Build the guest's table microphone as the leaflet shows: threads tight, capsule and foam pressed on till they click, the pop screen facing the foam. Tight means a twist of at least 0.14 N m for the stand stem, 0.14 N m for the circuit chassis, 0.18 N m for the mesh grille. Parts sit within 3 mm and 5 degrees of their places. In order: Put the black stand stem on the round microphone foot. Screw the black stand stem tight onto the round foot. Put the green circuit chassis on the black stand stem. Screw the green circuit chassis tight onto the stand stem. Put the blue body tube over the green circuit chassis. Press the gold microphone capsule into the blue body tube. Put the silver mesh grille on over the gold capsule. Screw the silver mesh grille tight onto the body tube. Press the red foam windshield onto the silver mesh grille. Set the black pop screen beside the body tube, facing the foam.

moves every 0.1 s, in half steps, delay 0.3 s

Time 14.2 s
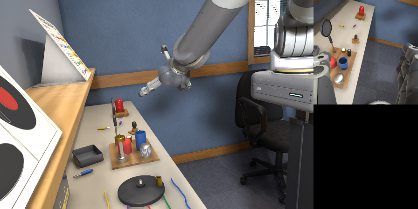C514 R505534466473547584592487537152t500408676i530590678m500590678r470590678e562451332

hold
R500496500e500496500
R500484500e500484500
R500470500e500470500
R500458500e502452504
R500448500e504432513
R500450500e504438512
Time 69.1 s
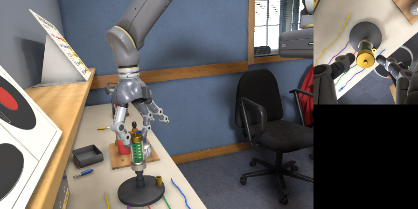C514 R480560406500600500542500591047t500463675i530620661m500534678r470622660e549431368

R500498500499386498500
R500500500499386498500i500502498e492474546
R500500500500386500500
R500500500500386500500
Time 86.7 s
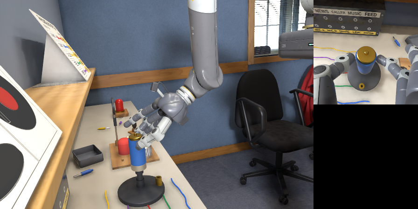C514 R483561407422559480475500597051t500462675i530598675m500536678r470598675e540424397

R512484561497506497500i500511491r500509492
R502508591495510494500i500507494r500506495
R494520610494512490500i500505496e484510574
R496522615492516488500r500502498e489508576
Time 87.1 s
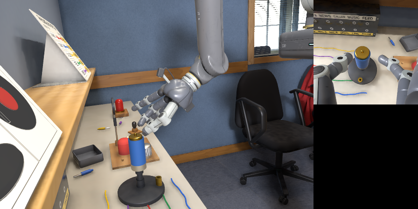C514 R488553414422560482478501597058t500458676i530620661m500539677r470620661e544416401

R496518615493524485500e495504565
R494518613491530484500r500501499
R494516613490534482500r500503497
R494518616492538481500
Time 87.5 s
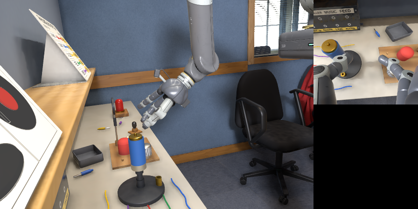C514 R487558439425565488491508599059t500458676i530623659m500540677r470622659e541418417

R489520613494540484500r500504496
R482528608497538484500e496516535
R471540601501534486500e489532533
R461548596504528489500
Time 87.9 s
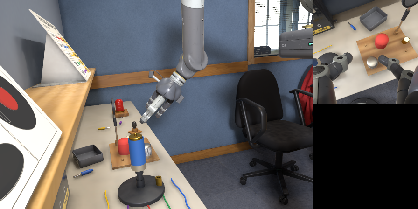C514 R485562465433574503520515597059t500458676i530623659m500540677r470621660e541419427

R454558584508520491500m500500501
R446566575509514492500
R441570566512510492500
R441570561512506492500
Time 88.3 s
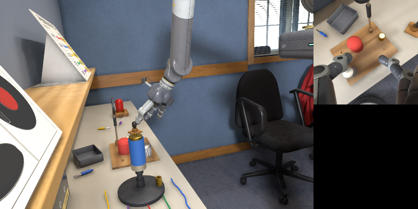C514 R478573486442579517541511590059t500458676i530623659m500540678r470622660e537430435

R451560547509504495500
R463544534507502496500
R479522515
R493508501503500500500
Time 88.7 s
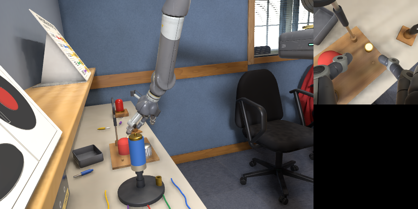C514 R466588501447581525547503588059t500458676i530623659m500540678r470622660e533448441

hold
hold
hold
hold
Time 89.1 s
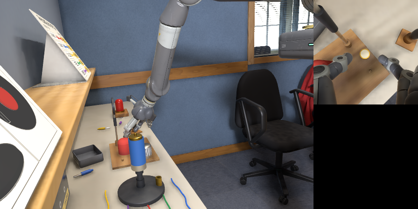C514 R463591503448581527547500588059t500458676i530623659m500540678r470622660e532452441

R497506500t500505500m500494500r500503497
R493514501e501512510
R491518502t500505500m500494500
R493518504t500505500m500494500
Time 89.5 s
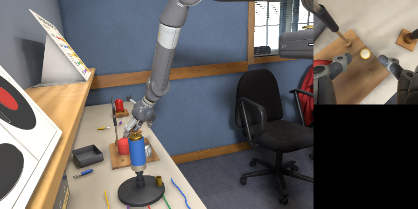C514 R463592503448581527547500588057t500458676i530623659m500539678r470622660e532453441

R491526505t500505500
R487530506t500501500i500502498m500498500
R494522505t500508498i500500499m500489497r500502498
R498506501t500503500i500502498m500499500r500504496
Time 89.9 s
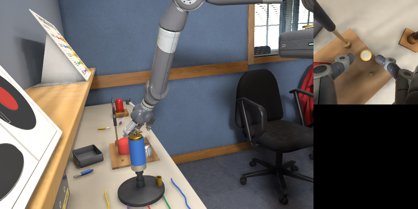C514 R461596503448581527547500588043t500464676i530623659m500531678r470621660e532458443

Ri500504496
Ri500503497m500505501
Rt500503500i500504496m500496500
Rt500512500m500488500
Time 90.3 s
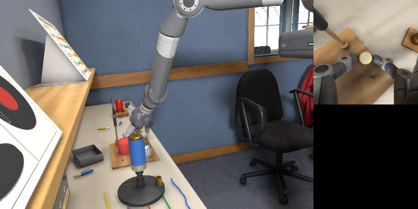C514 R460599504448581527547500588036t500468676i530621660m500528678r470620661e532461444

Rt500512500
Rt500504499i500504496m500494498r500504496
Rt500514494i500502498m500478490r500501499
Rt500526488i500498501m500460478r500498501
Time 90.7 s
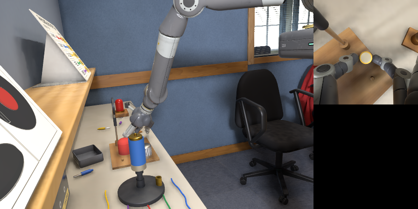C514 R460599504448581527547500588024t500475676i530620661m500522679r470620661e532461444

R500496500t500534483i500495504m500452470r500495504
R499478498i500495504r500494504
R500458497i500496503m500452470r500496503
R504450486500496500500i500497502r500498501
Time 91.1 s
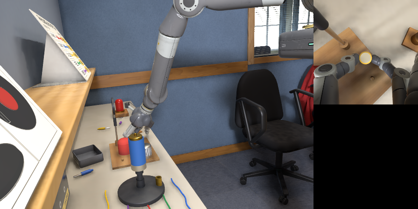C514 R460599504448581527547500588020t500476675i530614666m500520677r470614666e532460444

R511452470499494498500i500497502
R521450445497490497500r500501499e508432475
R530444424497486497500i500498501r500502498e510424465
R532440412497484497500e513420457
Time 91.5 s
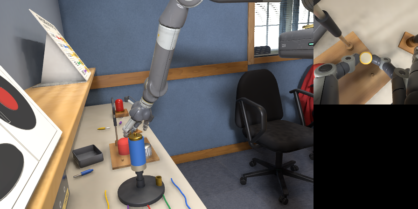C514 R461589501447581526545501589020t500477675i530609669m500520677r470606672e532450441

R531438407497482497500i500497501e518422456
R527438406497480497500i500496502e523422456
R521438405500480497500i500495503e529424460
R519436405500478497500i500494503e533428459
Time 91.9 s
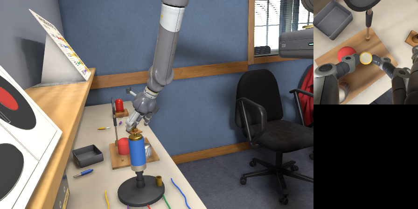C514 R468576482446582519534501594020t500477675i530606671m500520677r470602674e535433431

R516436405502476496500e536430459
R513436405503474497500e540432460
R512438403502474499500i500496501e542436464
R512442400502474499500e544442465
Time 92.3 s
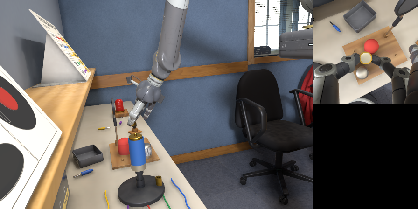C514 R472562461445583511518500598020t500477675i530599674m500520677r470602674e542417420

R514448396503474500500i500497501e544446465
R515460392501474502500
R517472391498476501500
R517492391497476503500
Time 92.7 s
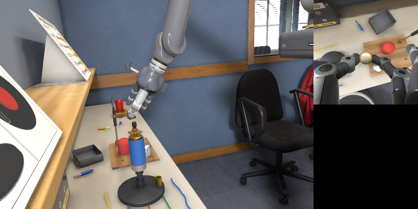C514 R475549439444583502499497600020t500477675i530595676m500520677r470602674e551404411

R516508396494478502500
R515514413494482502500e501506473
R512510437497486503500e502506480
R508506467
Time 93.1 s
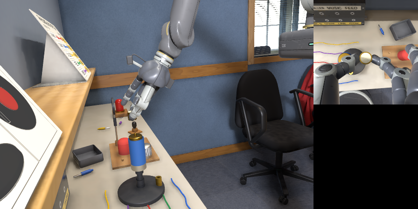C514 R479546415443582490481499598020t500477675i530595676m500520677r470602674e556401401

hold
hold
R498500501497500500500
hold
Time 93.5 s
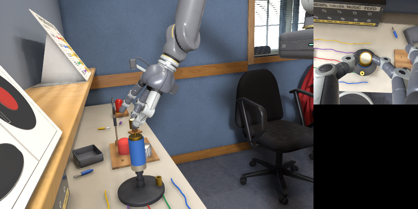C514 R481548406443581486475499597020t500477675i530595676m500520677r470602674e556402397

hold
R502506499
R504514499
R503516500
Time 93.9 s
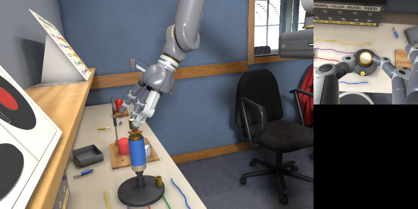C514 R481548406443581485475500597020t500477675i530595676m500520677r470602674e556402398

R502512499
R500508500
R501508502
R501508502
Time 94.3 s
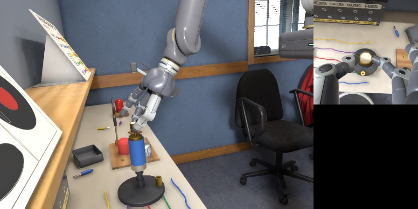C514 R481551406443581485475501597020t500477675i530595676m500520677r470602674e554404397

R500508500
hold
hold
R500500500
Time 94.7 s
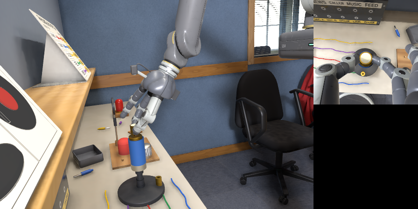C514 R481552406443581485475501597020t500477675i530595676m500520677r470602674e553405396

R500496500
R500490500
R501488502
R501492502
